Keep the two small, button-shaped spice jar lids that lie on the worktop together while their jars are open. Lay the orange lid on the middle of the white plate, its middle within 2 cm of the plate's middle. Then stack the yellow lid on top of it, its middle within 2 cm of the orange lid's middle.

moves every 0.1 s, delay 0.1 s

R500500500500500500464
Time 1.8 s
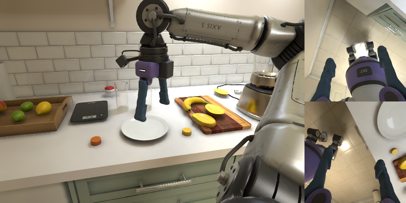C523 R499550348500600500555500583100e578509338 L414537283500600500555500583100e403497205

R494503503500501501500
R485507509501502501500
R474512516502504502500
R463517522503505503500
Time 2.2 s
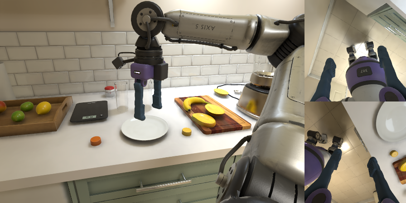C523 R495552351499600501557500582064e575508339 L414537283500600500555500583100e403497204

R458520526503505504500
R456521527503505504500
R455521527504506504500
R455522527504506505500
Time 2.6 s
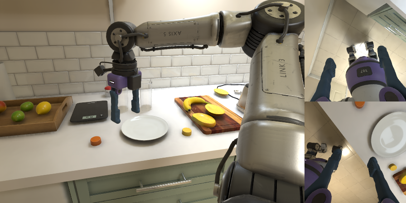C523 R477561362495600505564499577064e560501343 L414537283500600500555500583100e403496204

R456523527504506505500
R457524527504506505500
R458526526504505505500e460507510
R461528524503505504500e463514512
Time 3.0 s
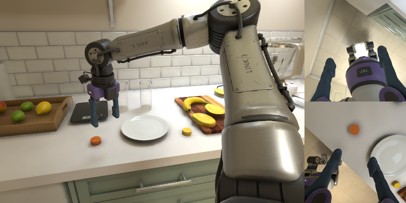C523 R456572375490599512571499570064e536500348 L414537283500600500555500583100e403496205

R469527519503505504500e471517511
R478522514503504504500e483516510
R488514508502503503500e492512507
hold
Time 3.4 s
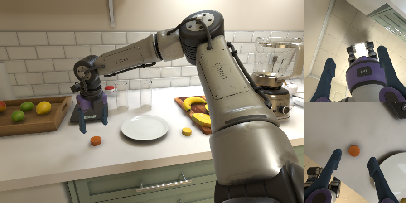C523 R446582381487598515575500566064e528506352 L414537283500600500555500583100e403497204

hold
R500499500
R500500500
R500506500
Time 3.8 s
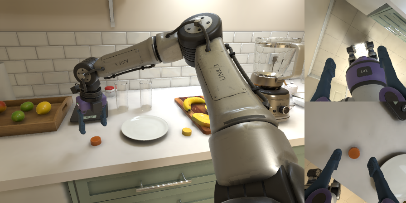C523 R445582382487598516576500565064e527507353 L414537283500600500555500583100e403496205

R500515500
R501522500
R501526500
R501523499
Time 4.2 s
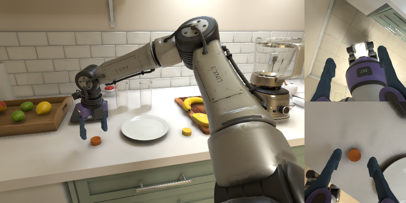C523 R445589382487598516576500565064e526508354 L414537283500600500555500583100e403496204

R500516499
R500509499
hold
hold
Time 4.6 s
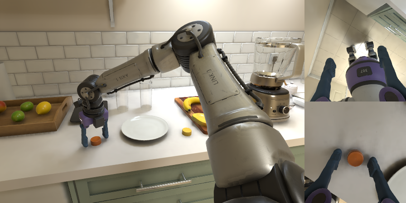C523 R446596381487598516576500566064e524511355 L414537283500600500555500583100e403496204

R500499501500500500460
R500500501500500500460
R500500500500500500460
R500500500500500500460
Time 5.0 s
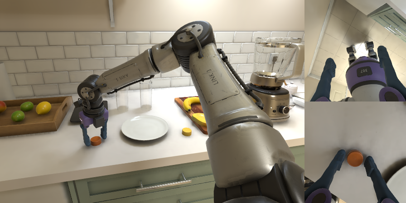C523 R446596382487598516576500565038e524511355 L414537283500600500555500583100e403496204

R500499500500500500490
R500493500500500500490
R500482500500500500490
R510473505500502500500
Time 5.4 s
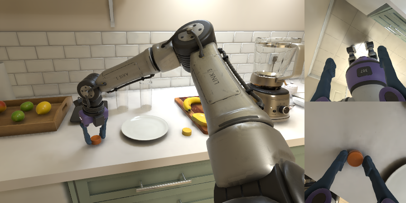C523 R446594382487598516576500565037e525510354 L414537283500600500555500583100e403496204

R524469511500505500500
R537477517500507500500
R546491522500509500500
R550500524500511499500
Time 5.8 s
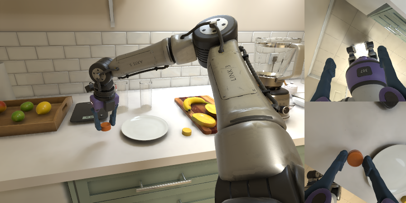C523 R458583387487598517581500559037e536508353 L414537283500600500555500583100e403497205

R550503525500513499500
R549503524500513499500e537518500
R549503524500512499500
R542503521500511499500
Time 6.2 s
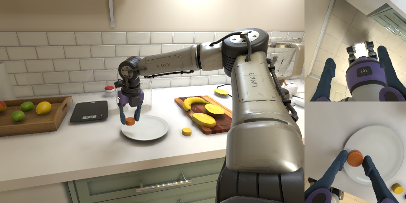C523 R479583398490598518590501544037e554514353 L414537283500600500555500583100e403497205

R531502515500510499500
R518501509501507499500
R507500504501503499500
hold
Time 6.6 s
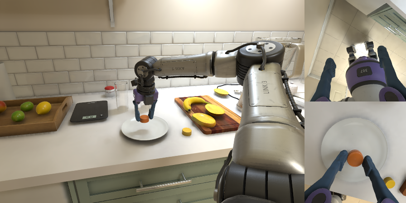C523 R491584403493598520595500532037e564520352 L414537283500600500555500583100e403497205

R500500500
hold
R500505500
R500513500
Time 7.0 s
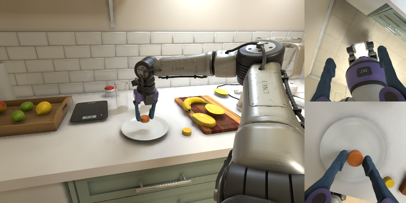C523 R491584403493598520595500532037e563520352 L414537283500600500555500583100e403497205

R500519501
R500520501
R500517500
R500512500
